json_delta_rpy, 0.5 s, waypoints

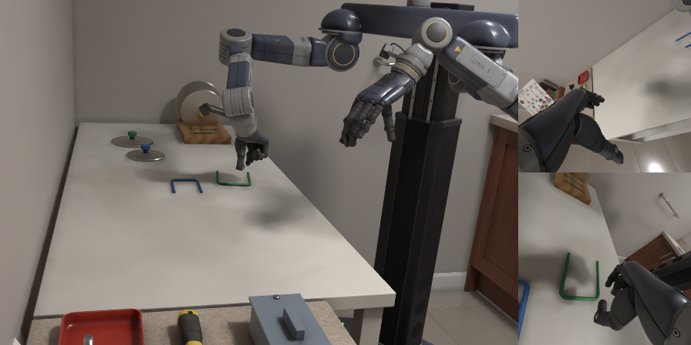R 401 -233 51, -3 -1 -100, -90 -43 3, 15, tips 17 25 106, 17 68 108, 6 43 75, -10 40 66, -21 39 59. L 455 183 237, 0 0 -100, -95 30 0, 96, tips 15 12 123, 21 -106 124, 4 -106 125, -13 -107 122, -28 -104 102. Base. Camera 1413 822 487, -68 -67 -29, -72 69 7

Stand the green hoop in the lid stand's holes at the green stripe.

{"right": {"position": {"x": 1.6, "y": -1.3, "z": -56.6}, "rotation": {"roll": -0.2, "pitch": -0.6, "yaw": 0.4}, "thumb": {"thumb_x": 0.1, "thumb_y": -0.2, "thumb_z": -0.4}, "index": {"index_x": -0.1, "index_y": -0.4, "index_z": -0.5}, "middle": {"middle_x": 0.2, "middle_y": 0.1, "middle_z": -0.4}, "ring": {"ring_x": -0.2, "ring_y": 0.1, "ring_z": -0.5}, "little": {"little_x": -0.2, "little_y": 0.0, "little_z": -0.6}}, "left": {"position": {"x": 0.0, "y": -0.1, "z": 0.0}}, "base": {"forward": 0.0, "left": -0.1, "turn_left": 0.0}}
